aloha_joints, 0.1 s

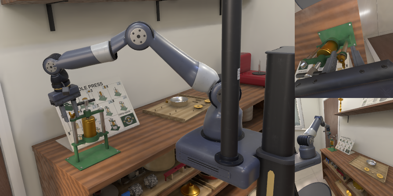R joints -43 58 42 -7 86 44, 514 389 223, 1 -15 -99, 0 99 -15, 37. Torso joints 573. Base. Camera -471 857 597, 71 -64 -29, -68 -73 -7
[-0.750, 1.004, 0.731, -0.115, 1.507, 0.763, 0.34, 0.573, 0.000, 0.000, 0.000]

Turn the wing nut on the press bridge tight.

[-0.773, 1.040, 0.664, -0.112, 1.543, 0.782, 0.34, 0.573, 0.000, 0.000, 0.000]
